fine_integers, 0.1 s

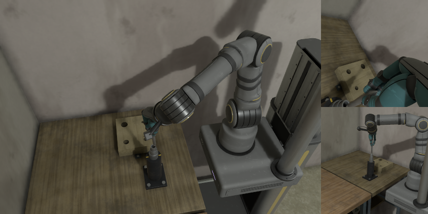R 393 84 1084, 0 0 -100, 38 -92 0, 3, tips 12 30 104, 19 45 106, 3 46 105. Camera 448 609 1724, -11 -69 -71, -99 17 -1
39312,8413,108409,30787,6126,-67,312,1230,2968,10421,1862,4485,10608,300,4595,10452

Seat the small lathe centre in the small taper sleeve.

39461,8322,108359,30791,6151,-66,0,1487,3958,10089,1679,3772,10352,325,4355,10331
